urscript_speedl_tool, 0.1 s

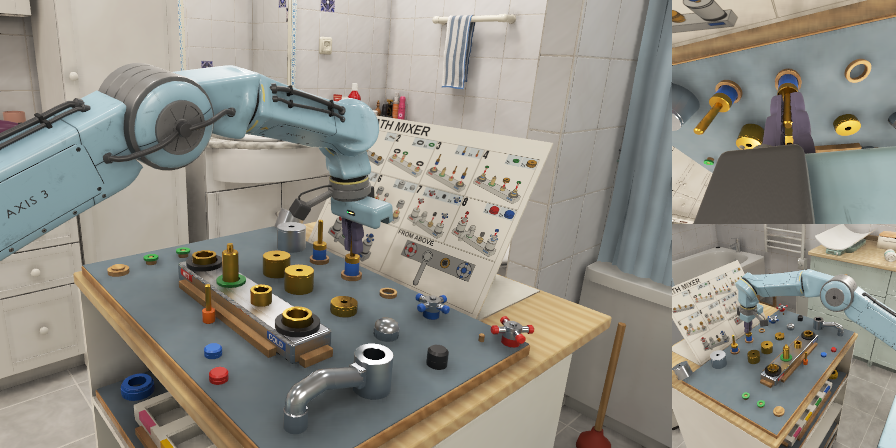R 40 300 837, 10 99 9, 67 0 -74, 7. Base. Camera 1179, 1 30 95, 100 -4 0

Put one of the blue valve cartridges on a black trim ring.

speedl(in_tool([-0.056, 0.032, -0.124, -0.01, -0.01, 0.09]), a=5)
rq_move(254)
set_base([0.000, 0.000, 0.00])
